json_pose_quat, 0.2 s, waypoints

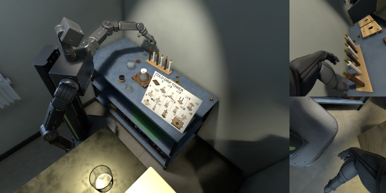R -49 -298 440, -62 8 -78, 78 0 -62, 81, tips 13 -10 103, 18 89 104, 3 90 105, -11 90 102, -24 88 86. L 511 627 973, 10 -2 -99, -99 12 -11, 67, tips 13 0 105, 20 -79 106, 5 -79 106, -8 -34 55, -18 -33 50. Base. Camera 559 -795 1952, -3 63 -78, 99 10 4
{"right": {"position": [-0.049, -0.298, 0.440], "rotation": [0.260, -0.678, -0.656, 0.205], "gripper": 0.081, "thumb": [0.013, -0.010, 0.103], "index": [0.018, 0.089, 0.104], "middle": [0.003, 0.090, 0.105], "ring": [-0.011, 0.090, 0.102], "little": [-0.024, 0.088, 0.086]}, "left": {"position": [0.511, 0.627, 0.973], "rotation": [0.033, -0.664, 0.746, -0.041], "gripper": 0.067, "thumb": [0.013, 0.000, 0.105], "index": [0.020, -0.079, 0.106], "middle": [0.005, -0.079, 0.106], "ring": [-0.008, -0.034, 0.055], "little": [-0.018, -0.033, 0.050]}, "base": [0.000, 0.000, 0.000]}

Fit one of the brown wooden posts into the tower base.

{"left": {"position": [0.511, 0.627, 0.966], "gripper": 0.062, "thumb": [0.013, -0.004, 0.105], "index": [0.019, -0.075, 0.106], "middle": [0.005, -0.074, 0.106]}}
